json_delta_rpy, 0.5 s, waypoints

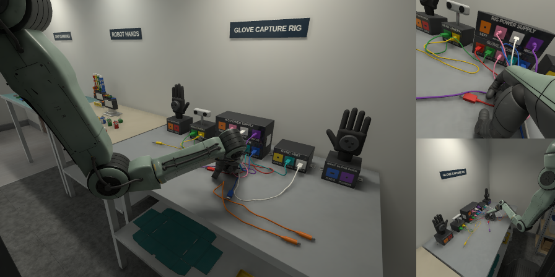R 546 -173 -2, -2 35 -93, 99 11 1, 14, tips 22 33 128, 23 80 131, 8 52 90, -13 48 80. Base. Camera -70 -559 467, 74 53 -40, 59 -81 1

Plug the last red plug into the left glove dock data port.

{"arm": {"position": {"x": -2.2, "y": 26.5, "z": -1.1}, "rotation": {"roll": 0.2, "pitch": 0.0, "yaw": 0.0}, "thumb": {"thumb_x": 0.0, "thumb_y": -0.2, "thumb_z": 0.1}, "index": {"index_x": -0.1, "index_y": 0.0, "index_z": -0.1}, "middle": {"middle_x": 0.0, "middle_y": 0.0, "middle_z": 0.1}, "ring": {"ring_x": 0.0, "ring_y": 0.0, "ring_z": -0.1}}}
